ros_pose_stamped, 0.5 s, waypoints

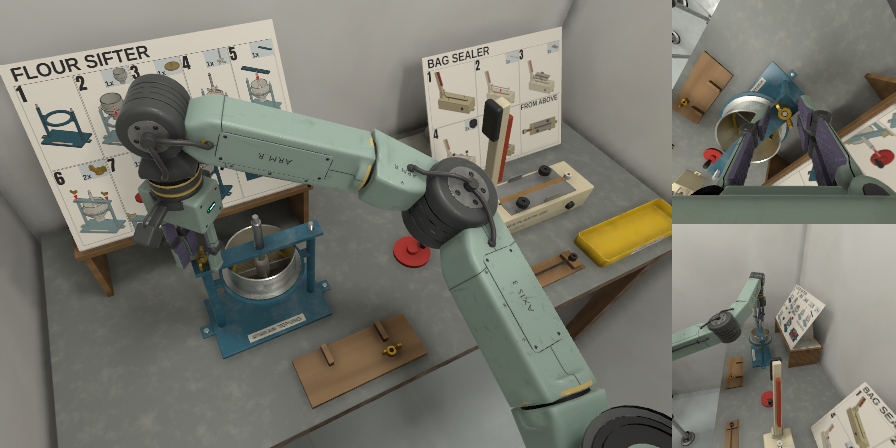R 765 195 216, -1 0 -100, 84 55 -1, 36. Base. Camera 343 288 756, 50 -42 -76, -60 -80 4
pose: {position: {x: 0.7653, y: 0.1946, z: 0.2156}, orientation: {x: -0.477, y: -0.879, z: 0.004, w: 0.004}}
gripper: {position: 0.0356}
base: {forward: 0.0000, left: 0.0000, turn_left: 0.000}

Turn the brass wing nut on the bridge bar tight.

pose: {position: {x: 0.7662, y: 0.1944, z: 0.2148}, orientation: {x: -0.421, y: -0.907, z: 0.005, w: 0.008}}
gripper: {position: 0.0002}
base: {forward: -0.0001, left: 0.0000, turn_left: 0.000}
